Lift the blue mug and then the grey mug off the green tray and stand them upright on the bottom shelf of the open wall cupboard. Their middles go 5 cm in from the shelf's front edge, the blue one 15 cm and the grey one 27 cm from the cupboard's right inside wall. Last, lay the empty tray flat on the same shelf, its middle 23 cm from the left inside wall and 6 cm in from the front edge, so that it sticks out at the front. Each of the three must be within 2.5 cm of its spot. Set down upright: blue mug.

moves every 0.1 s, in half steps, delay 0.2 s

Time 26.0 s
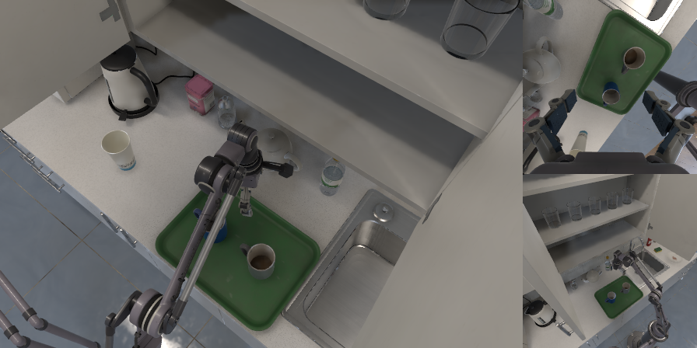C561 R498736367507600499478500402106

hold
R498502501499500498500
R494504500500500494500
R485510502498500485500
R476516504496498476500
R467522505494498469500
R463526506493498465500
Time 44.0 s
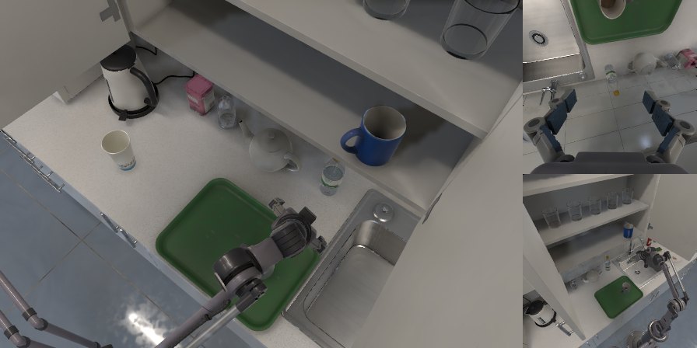C561 R523724341511584553442462572106

R485548494519544557500
R485554494518542559500
R485558494516542561500
R483560493513540562500
R481562493513536564500
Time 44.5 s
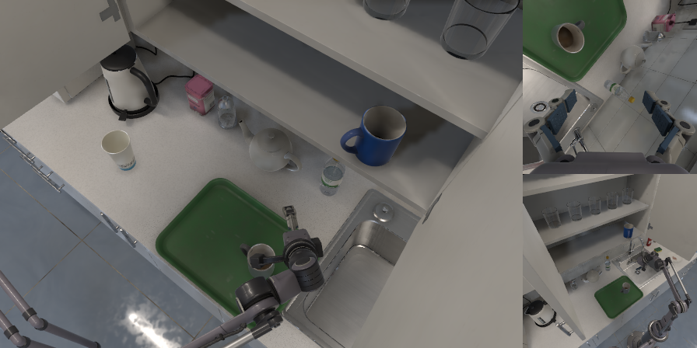C561 R519737340492575566498433575106

R482564491514532566500
R484566491512528568500
R483568493509524569500
R481570493508518573500
R480572490508512575500
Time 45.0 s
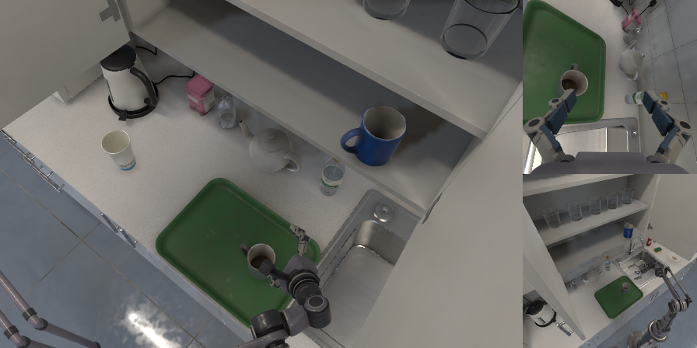C561 R514755337472554580560445558106

R480572490508508573500
R482568491506504566500
R484558491504502557500
R490542493502500542500
R493524496501500525500
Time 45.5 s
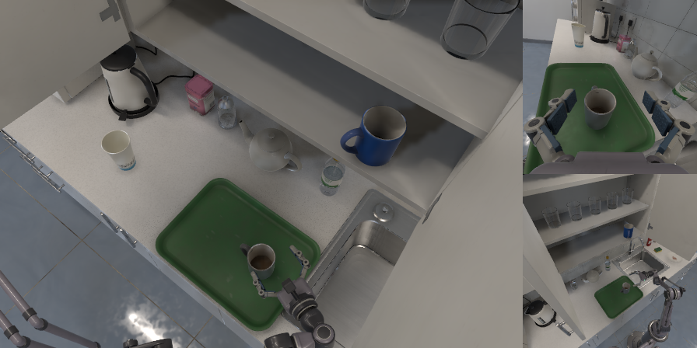C561 R509773335453522586586490550106

R496512499
R500504500499498502500
hold
hold
R496508507
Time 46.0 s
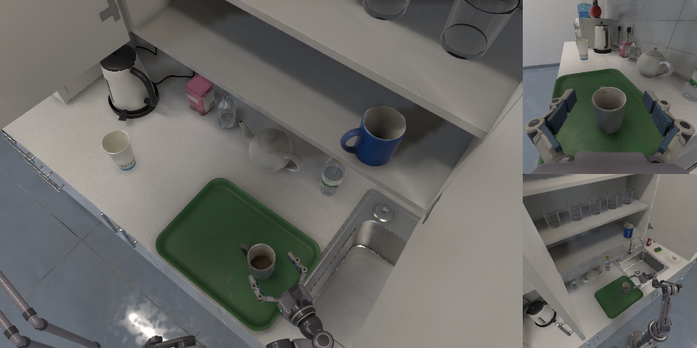C561 R508777334450515585586500550106

R491520516
R483538529
R476554539500500500495
R476564541
R477564535500502500493
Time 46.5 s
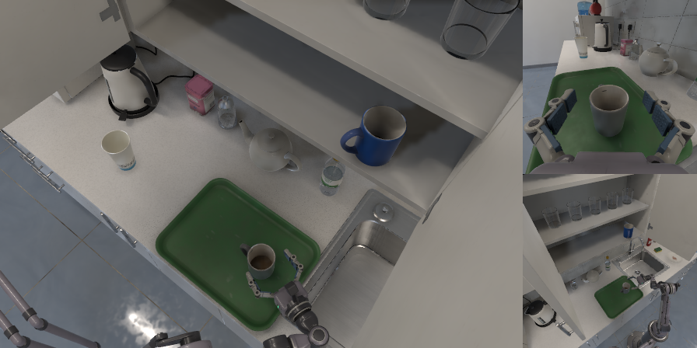C561 R505785340450515585586500550106

R485548523
R492530512
R498516506
hold
hold
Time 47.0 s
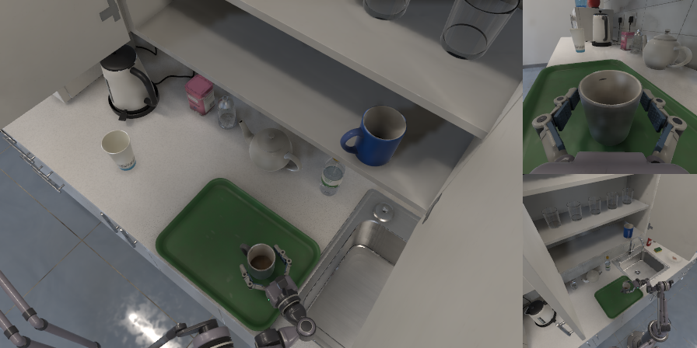C561 R501796346451515586587500550099

R498498499498498499460
R500500500498498499460
R500500500500500500460
R500500500500500500460
R500500500500500500490
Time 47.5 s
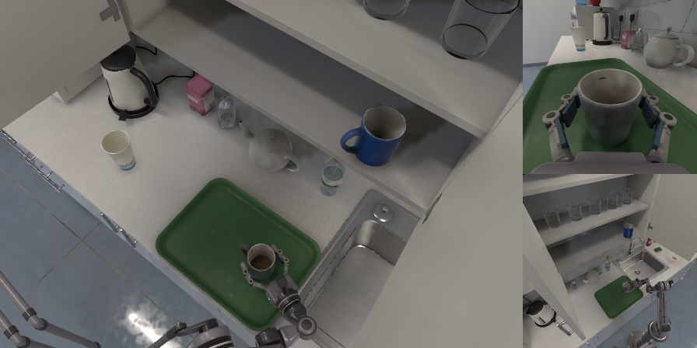C561 R501796346450516585586500550076

R500500500500500500490
R500500500500500500490
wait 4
R500488500
R500472500
R500450500
R500426500502502501500
R502406501502504501500
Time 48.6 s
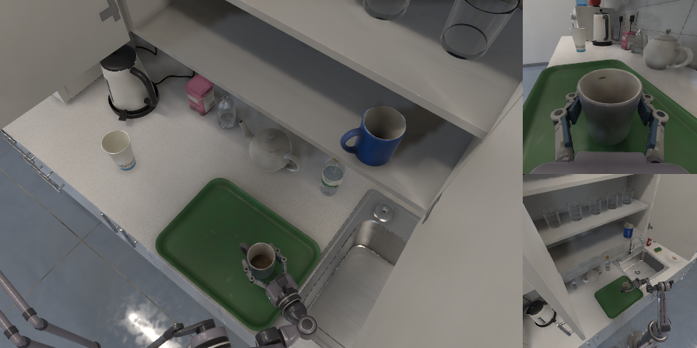C561 R501792346450516585586500550076

R502396501502508501500
R502392499502512501500
R504392499502514501500
R506392502502518501500
R508392502502522501500
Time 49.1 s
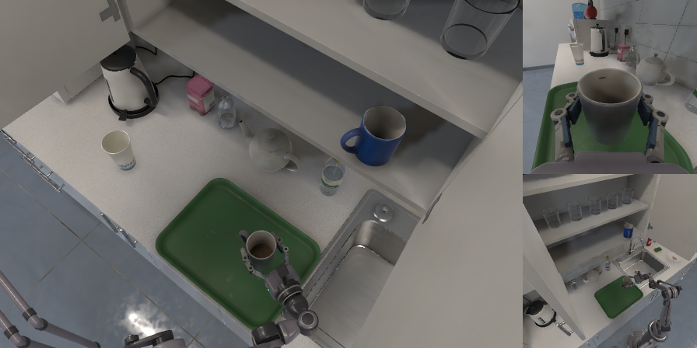C561 R502765346456516588590500544076

R508392500502526501500
R510392501502528501500
R510392501502530501500
R510392501502532501500
R510392501502532501500
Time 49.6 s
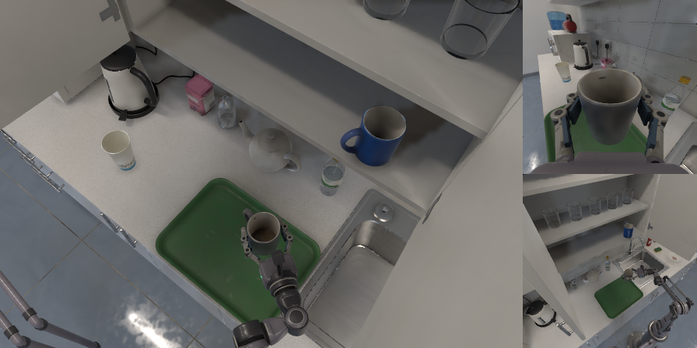C561 R504733346480517597598500520076

R510392501502532501500
R510392501502532501500
R513392499502532501500
R511390499502532501500
R511392499502530499500
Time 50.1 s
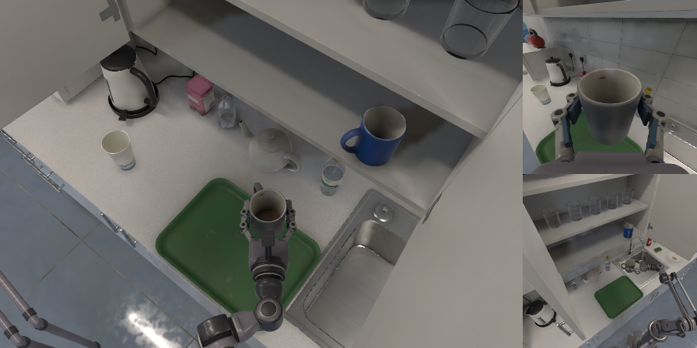C561 R507706347508517598600500492076

R510394501502530499500
R513394504502532501500
R519394512502532501500
R526400524502530499500
R538414542502526499500
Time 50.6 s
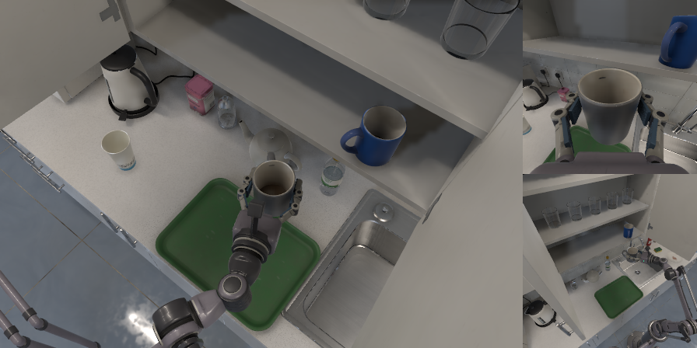C561 R510677347537517591593500463076

R546432557502522499500
R550458566502514499500
R544480563502508499500
R532494547
R519500528
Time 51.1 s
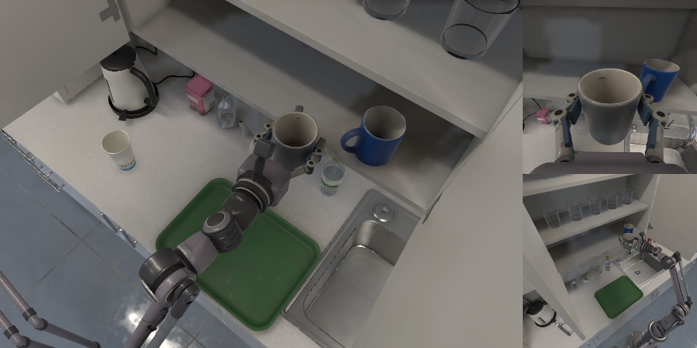C561 R522659361554517582584500445076

R509502513
R503500505
hold
hold
R505502506
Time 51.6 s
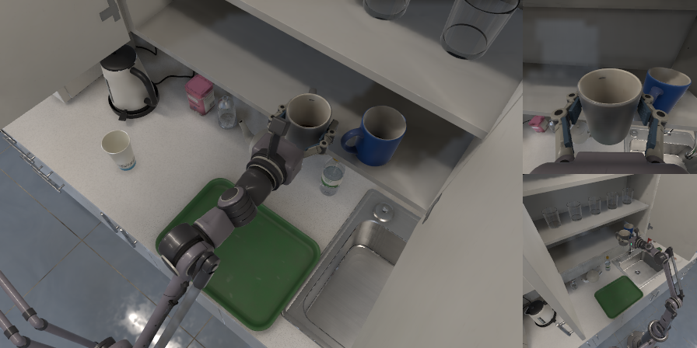C561 R525659367555516582583500444076

R512504516
R524510534
R532514549
R536518554
R535520552
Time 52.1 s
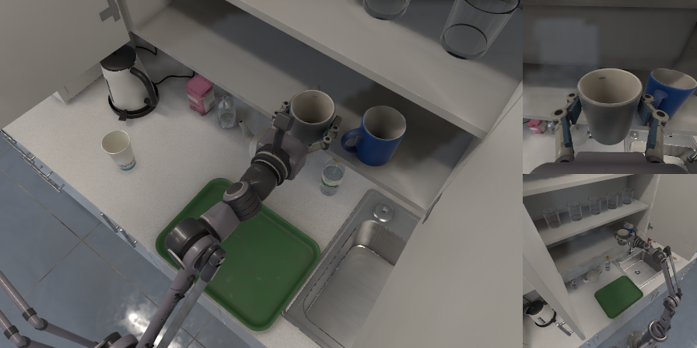C561 R529661372555516582583500444076

R525520536
R513516520502500501517
R504508507
hold
hold
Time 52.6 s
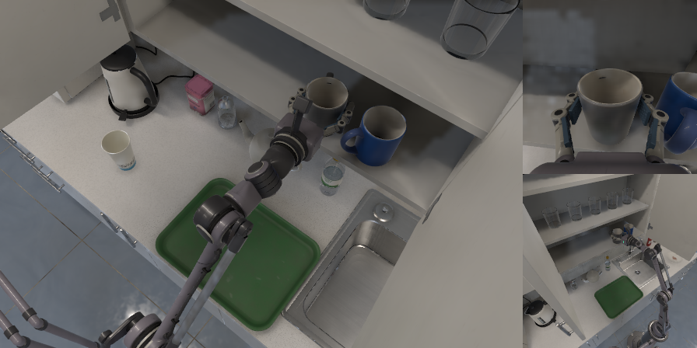C561 R536665382555515582583500444089

hold
hold
R495500490
R488498478
R472496459
R459496440498500499500
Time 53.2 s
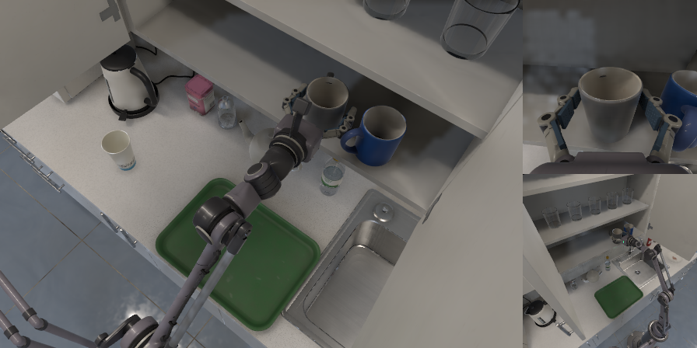C561 R534665379555515582583500444093

R448502427493498494500
R442510421487496488500
R441530429472492473500
R446550447456488456488
R454562464448486448500
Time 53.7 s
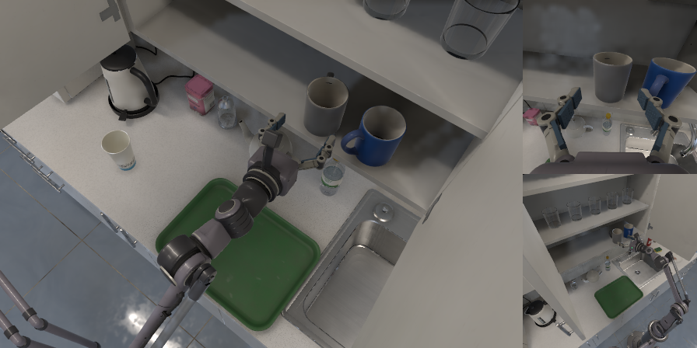C561 R520668361554518582584485448094

R458568473445482445465
R461570476443480444500
R462570479443478444463
R460570478443476446500
R461572476443474446488
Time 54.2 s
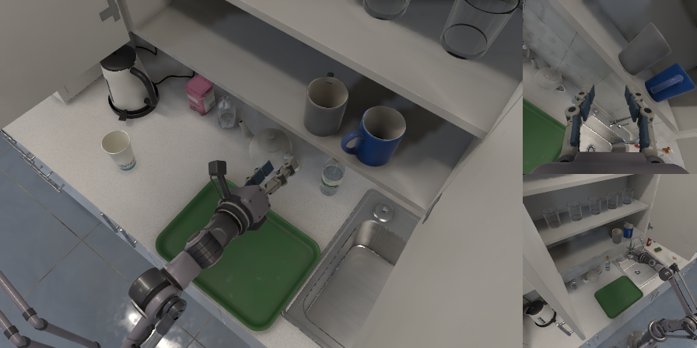C561 R509686353553531579565425485042

R460572478445472447500
R460572478446470449500
R460574478446466449500
R461576476446464449500
R460576478445464451500
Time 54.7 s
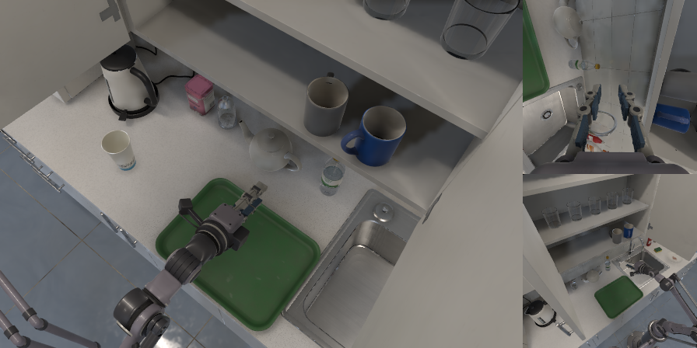C561 R498706347551544574516410542030

R460576478445462451500
R460578478447458452500
R459580476447458454500
R459580476446456455500
R460578478448454456500
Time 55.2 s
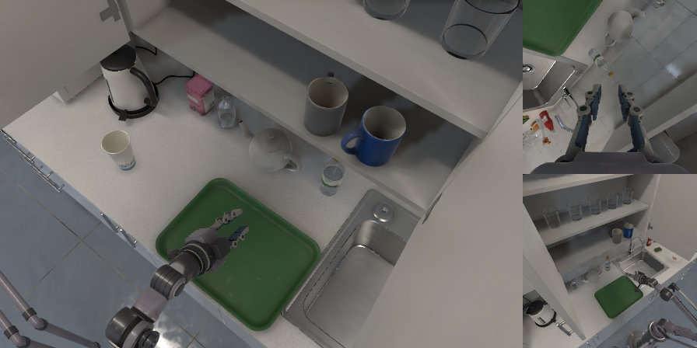C561 R487728340549555567457448574030

R460580478450452458500
R459582478450450458500
R459582478451448461500
R459582476453446461500
R461584476452444463500
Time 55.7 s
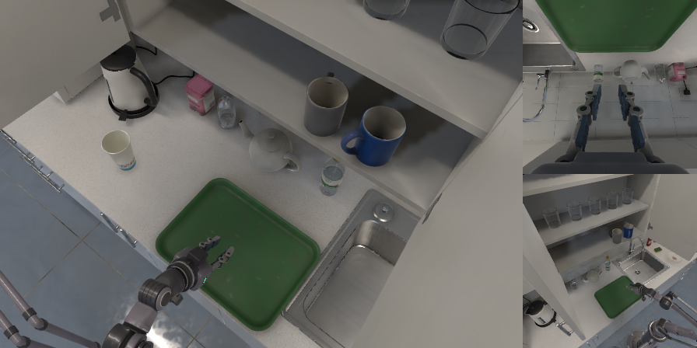C561 R476750334545567560416507554030

R460584478452442463500
R459584478454440466500
R459586478456440466500
R460588478457438469500
R460586478456438471500
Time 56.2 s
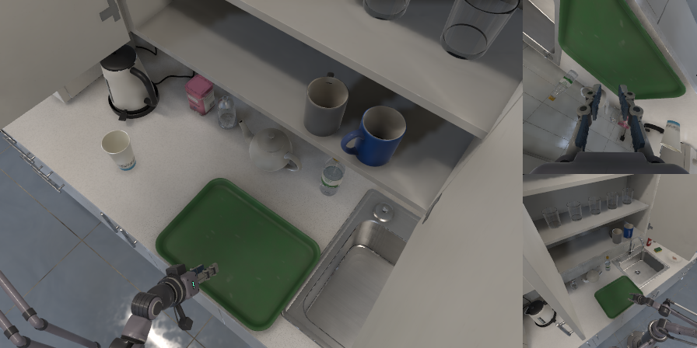C561 R464776327539577551416552485030

R462578479462442474500
R470566481469450479500
R479546486477466485500
R486528492486478492500
R492512498493490496500
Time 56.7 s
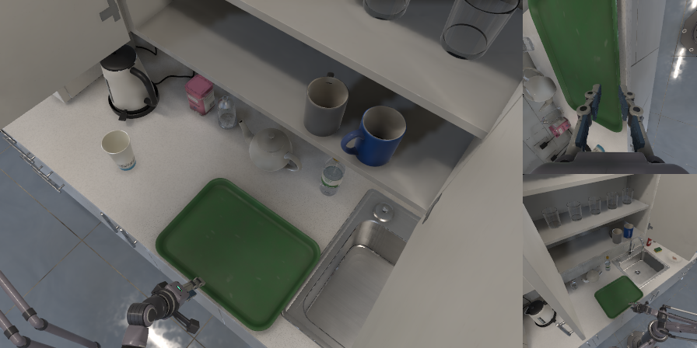C561 R456793323535583543444556439030

hold
hold
hold
R505510504
R510522509500500500497
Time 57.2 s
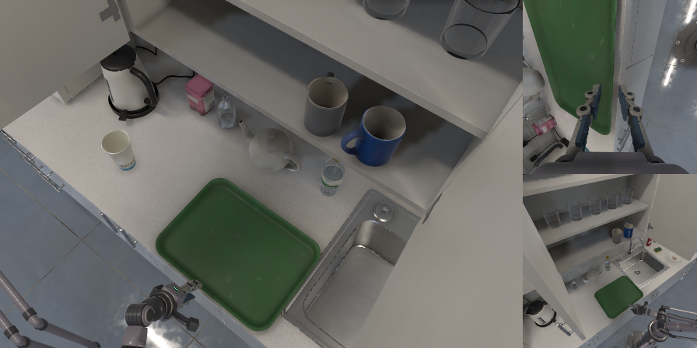C561 R455795322534584542448555435030

R516536515
R520546518
R516540515
R509526511500502500473
R503516503
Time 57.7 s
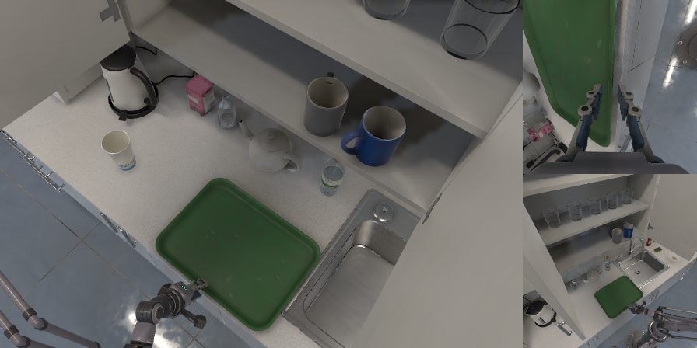C561 R459804326534584542448555435027

R497506497499500502500
R489502487
R481502478499500502500
R473502465
R465502457
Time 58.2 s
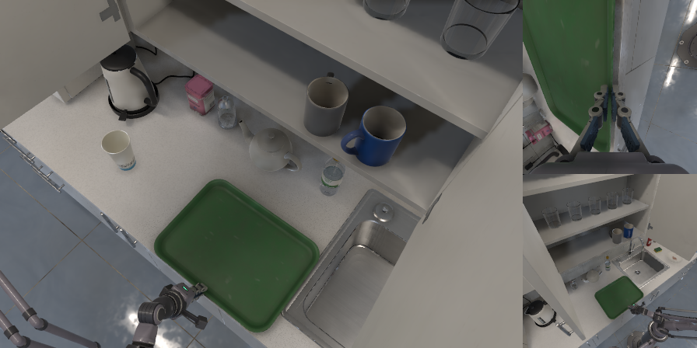C561 R457806323535583543448555435004

R467500461
R476500474
R487500486
hold
hold
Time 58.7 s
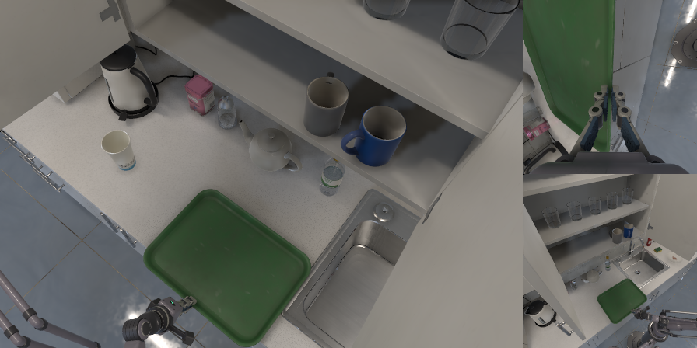C561 R451806316535583543448555435004

hold
R499500502499500502540
R499500502499500502540
R498500499499500502540
R498500499499500502540
R500500500499500502526
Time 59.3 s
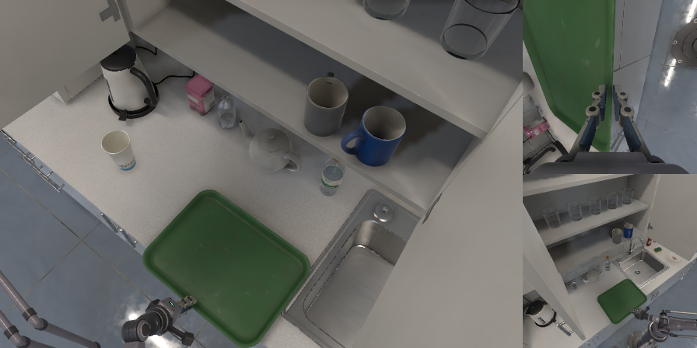C561 R451806316535583543447555435033

hold
hold
hold
R503502505501500498507
R509506511503500497500
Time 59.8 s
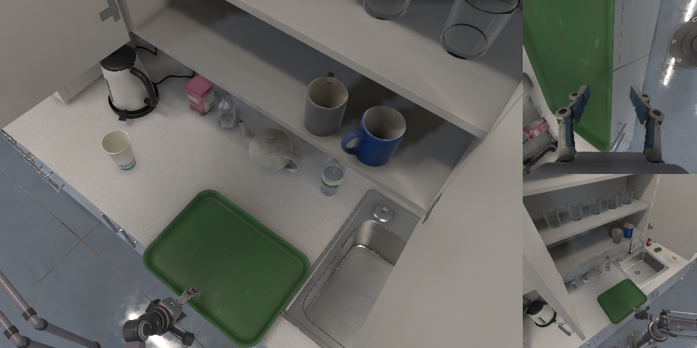C561 R451806316534584543447555435070

R520508524506500495520
R531512536509500492500
R535514543511500491519
R535514543511500491500
R534512541511500491500
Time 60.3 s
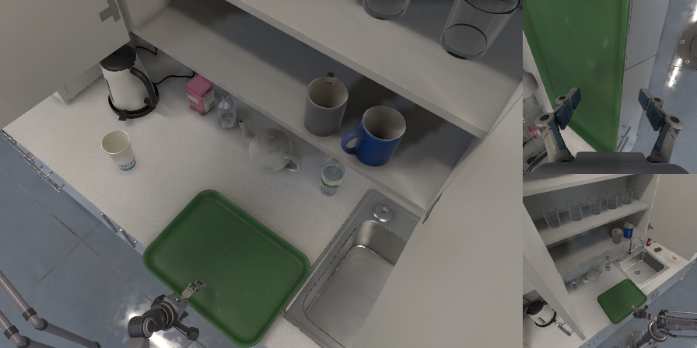C561 R456808322538580547450561438100

R533510539510500493500
R522488525506500493500
R509460511503500497493
R502444501503500497500
R500434500506500495500
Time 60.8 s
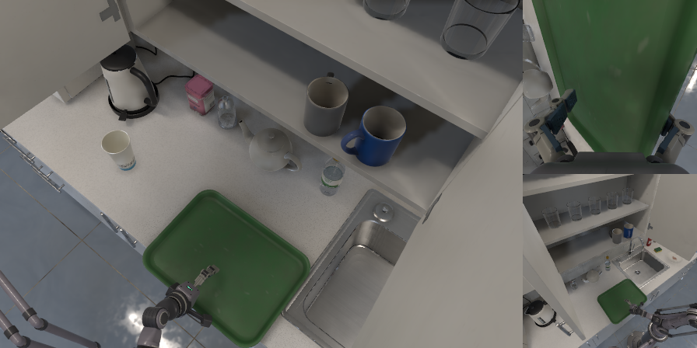C561 R464806332543572554455569444103

R498422499510500493465
R500408500518500487500
R505412506524500482460
R509426513524500482469
R510448515519500485477
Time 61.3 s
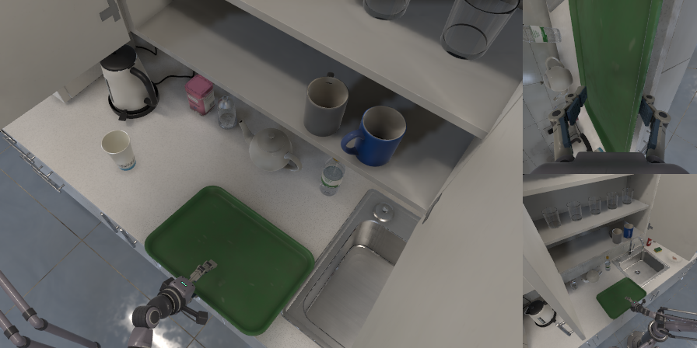C561 R464787332549563560460578451056

R507468510512500489500
R505484506506500493500
hold
hold
hold
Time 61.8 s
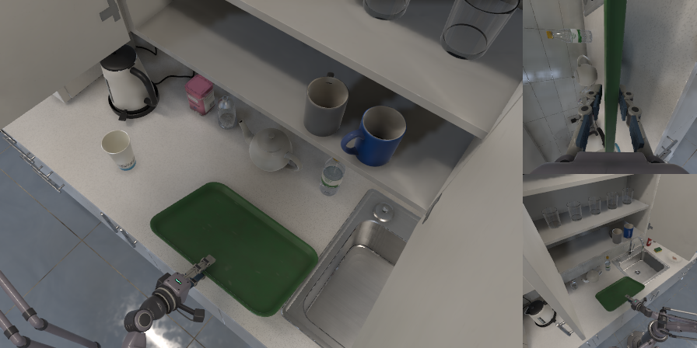C561 R466777334555550567469587461027

R500500500500500500473
hold
hold
hold
hold
hold
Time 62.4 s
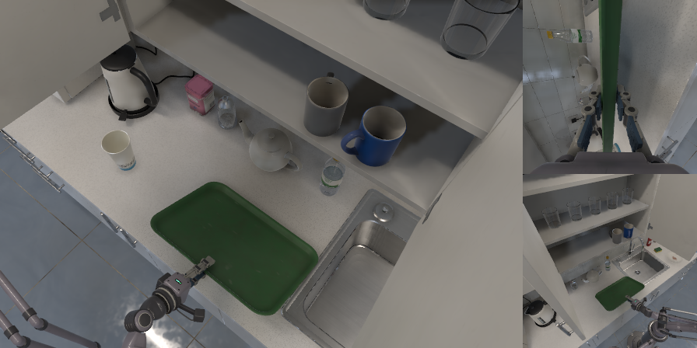C561 R466777334554550567468587461019

hold
hold
R502496501
hold
hold
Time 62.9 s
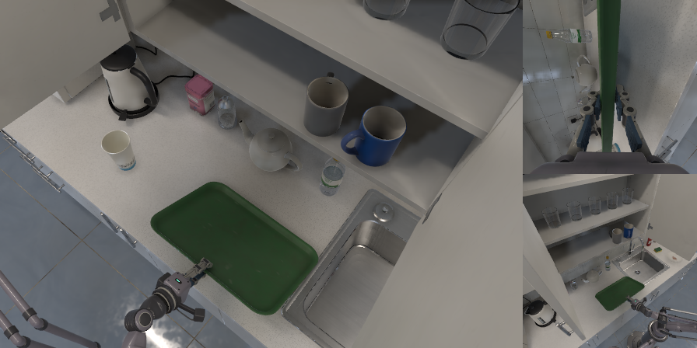C561 R466777335554551567468586461016

R501498498
hold
R500496500503500497500
R501492504506500495500
R499484510510500493500
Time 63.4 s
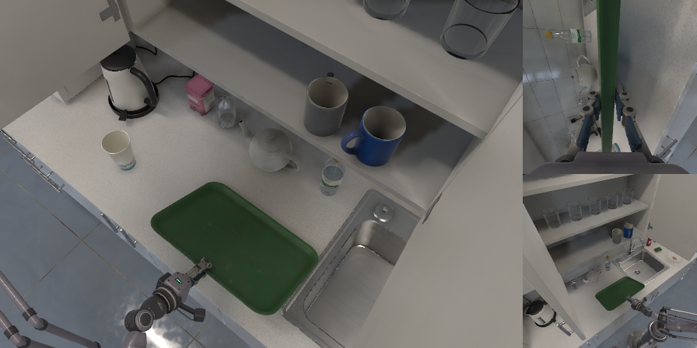C561 R466777334554551567468586461016

R496472520517500486500
R496462528522500481500
R493450533527498479500
R488442534528496477500
R484438533530498475500
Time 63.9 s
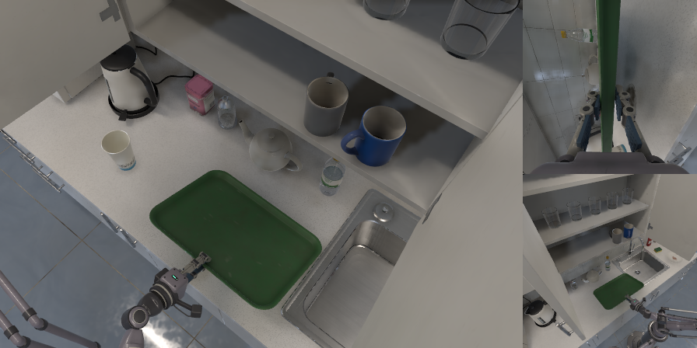C561 R466771339559536572477593472016

R481436530530498475500
R478436525530498475500
R477436521530500475500
R474436518531500473500
R469436514531500473500
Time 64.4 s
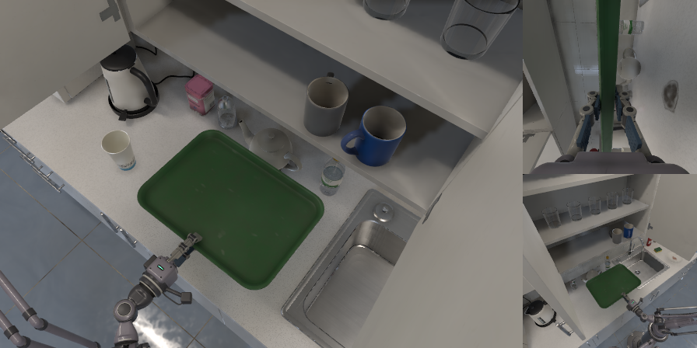C561 R460754347562503578497600498016

R466438509528500475500
R465438507528500475500
R462438504531500473500
R458440500531500473500
R457442496530500475500
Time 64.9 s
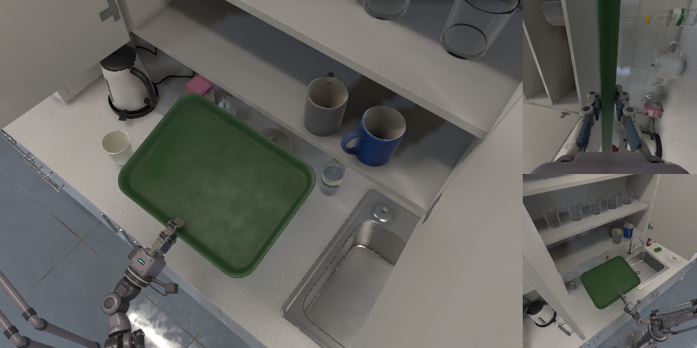C561 R451738350560469574519595524016

R456446494530500475500
R457454492528500477500
R461462491523500479500
R473472492517500486500
R485482496511500491500
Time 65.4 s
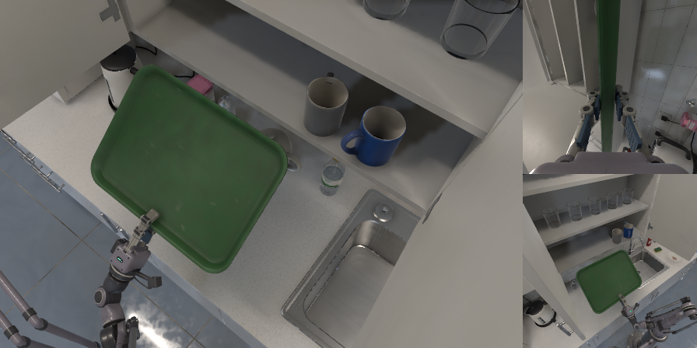C561 R440725349550440562537580547016

R494490498
hold
R500496500503500497500
hold
hold
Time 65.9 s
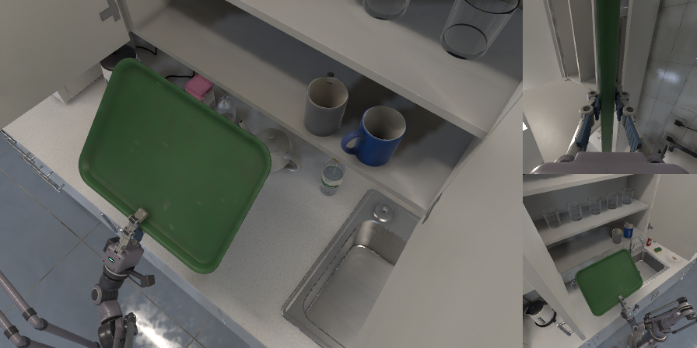C561 R437722348548435559541576551016

R500490506
R502480515502500501500
R504464528498500501500
R507448541495500503500
R512434553492500506500
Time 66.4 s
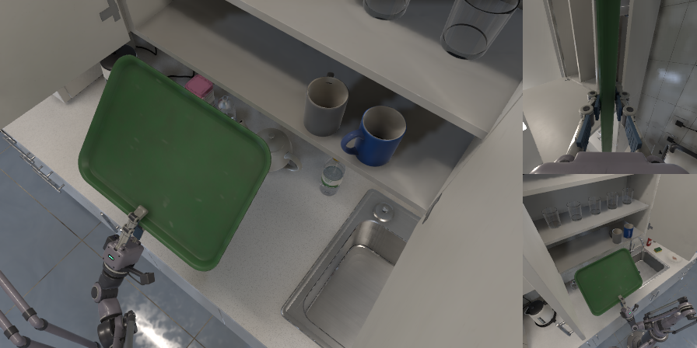C561 R437719351548436560540577550016

R515426563491500508500
R521424566490500507500
R524424567489500509500
R529428567487500511500
R532430570484500512500
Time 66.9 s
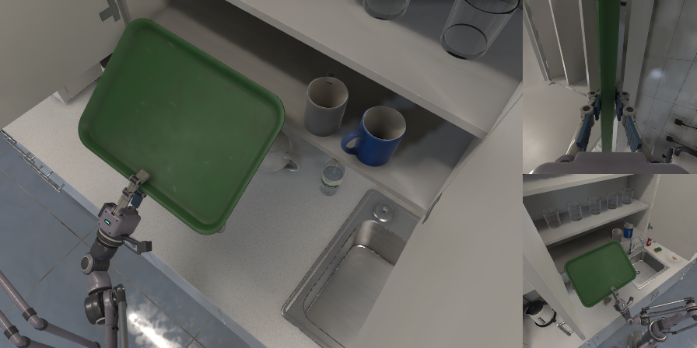C561 R442699368555451568530587538016

R536434571483500514500
R540436570483502514500
R543440567481502515500
R546444563479500517500
R544452558479500515500
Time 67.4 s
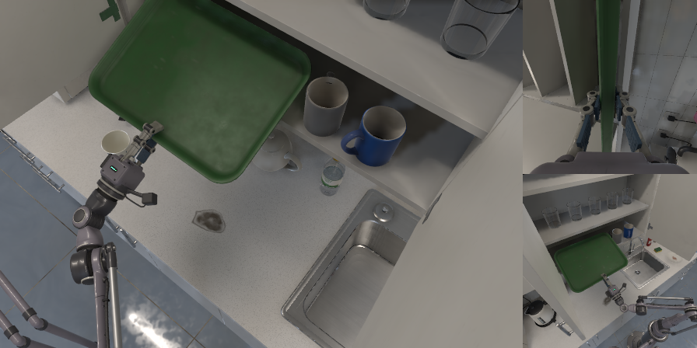C561 R451683385561474575516597520016

R540462549483500514500
R531484536489502509500
R522506525494502505500
R512516516498500499500
R504518507
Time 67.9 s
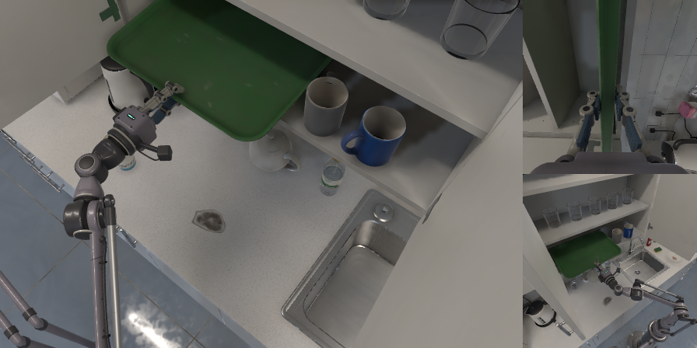C561 R461675398563500578500600500016

R501510502
hold
R500498500
hold
R500498500505500497500
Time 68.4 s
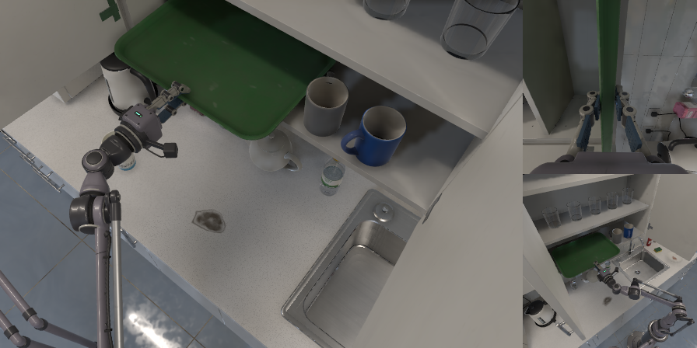C561 R462678399563502578499600498016

hold
R500498500500500500532
hold
R500500500
hold
R497502497
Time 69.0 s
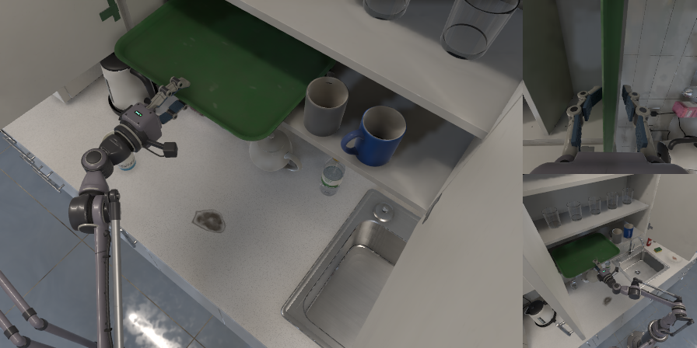C561 R462678399563503578498600498050

R493500490
R483500479500500500510
R472498467
R461498454500500500522
R453498441
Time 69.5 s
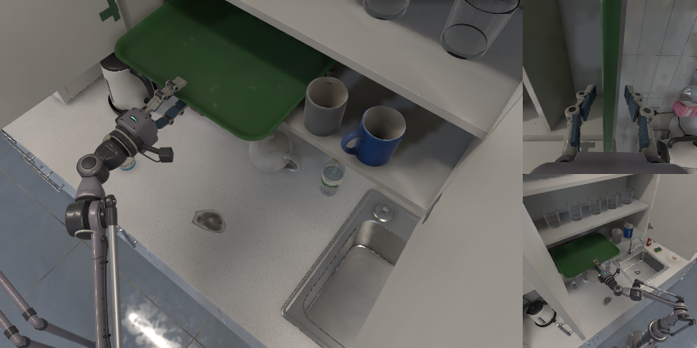C561 R458678393563502578499600498066

R453500441500500500510
R459500449
R469498462500500500503
R480498476
R489500487
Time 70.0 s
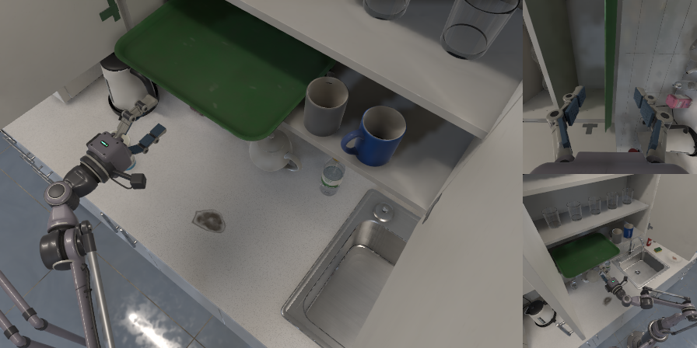C561 R447677380562502578499600498086

hold
hold
hold
hold
hold
